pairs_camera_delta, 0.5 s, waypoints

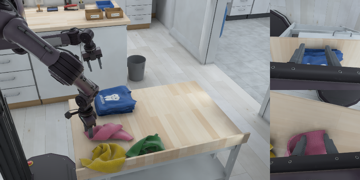R -236 214 1271, -1 83 56, -53 -48 70, 42. L -236 -132 1504, 14 79 60, 95 -28 15, 50. Base. Camera 1713, 2 -82 -56

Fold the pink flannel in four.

R: position x=+0 y=+2 z=+2 rotation rx=+0.2 ry=-0.4 rz=+0.5 grip=-6 | L: position x=+1 y=+0 z=+0 | base forward=+0 left=+0 turn_left=+0.0
